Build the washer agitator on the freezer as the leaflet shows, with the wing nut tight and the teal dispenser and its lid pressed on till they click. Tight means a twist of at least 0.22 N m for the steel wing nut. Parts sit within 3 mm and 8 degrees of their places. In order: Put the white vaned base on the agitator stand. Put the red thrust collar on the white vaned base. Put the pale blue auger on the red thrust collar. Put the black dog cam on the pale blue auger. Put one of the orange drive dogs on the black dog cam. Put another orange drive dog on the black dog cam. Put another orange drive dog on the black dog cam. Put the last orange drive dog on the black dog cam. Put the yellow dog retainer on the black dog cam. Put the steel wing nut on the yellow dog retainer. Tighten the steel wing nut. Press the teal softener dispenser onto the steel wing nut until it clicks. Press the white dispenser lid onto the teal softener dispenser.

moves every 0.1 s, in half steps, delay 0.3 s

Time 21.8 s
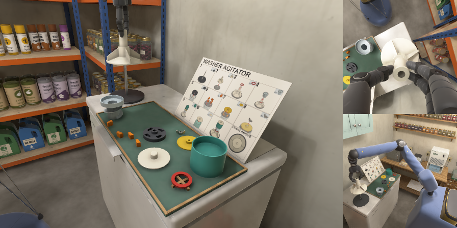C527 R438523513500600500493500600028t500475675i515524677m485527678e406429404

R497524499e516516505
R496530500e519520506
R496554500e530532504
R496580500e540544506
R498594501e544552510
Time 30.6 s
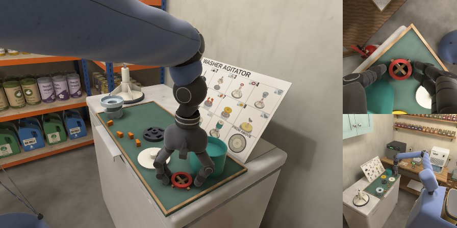C527 R508602353500600500402500520067t500455676i515544678m485545678e438487275

Rt500515497i500487498m500487498
Rt500513498i500489499m500488499
Rt500512498i500489499m500487499
Ri500489499
Rt500513497i500488498m500487498
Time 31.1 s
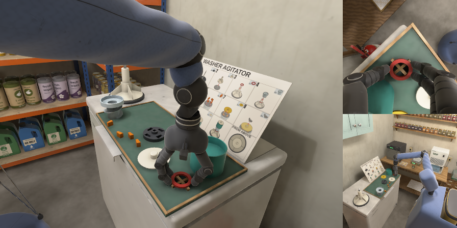C527 R508603353500600500402499520050t500464675i515537677m485538677e438488275

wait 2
R496474502
R494444506499502498500
R487418523499506498500
R481406540500508500500e497460520
R472410558500508500500e502454533
R467422570500508500500e506460540
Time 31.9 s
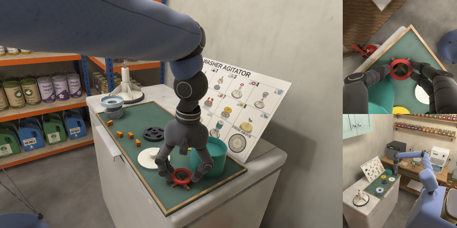C527 R508597354500600500402500521049t500464676i515536678m485537678e437486274

R465432578498508501500e510462547
R462438582499508503500e512464552
R461446587501508502500e506450558
R459452588500508500500e500440564
R457454589500508500500e504454562
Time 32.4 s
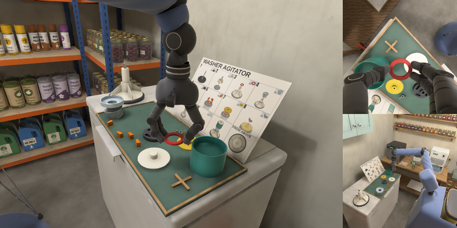C527 R500575370501600500404501528049t500464676i515536678m485537678e437474282

R458456591501508502500e510470561
R458462591501510502500e511476562
R457466592501508502500e507472564
R456466595501508502500e494454574
R456466595502508499500e493454575
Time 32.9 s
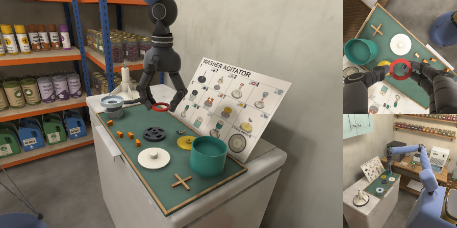C527 R490562394501600500407501536049t500464676i515536678m485537678e438460300

R455468593502508499500e500472571
R456472595501508502500e504484571
R457476596501508502500e506490574
R457478596501508502500e504490575
R456478595502508499500e502490574
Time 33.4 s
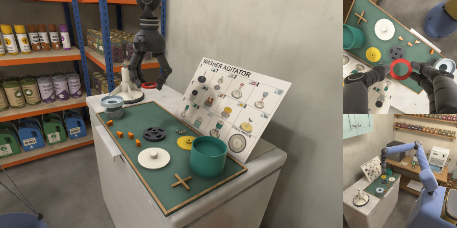C527 R478554420501600500410501544049t500464676i515536678m485537678e437449320

R454478595502508499500e500492575
R454480595501510502500e487480585
R455484597501510502500e475472589
R454486595502508499500e481484583
R454486595502508499500e489498581
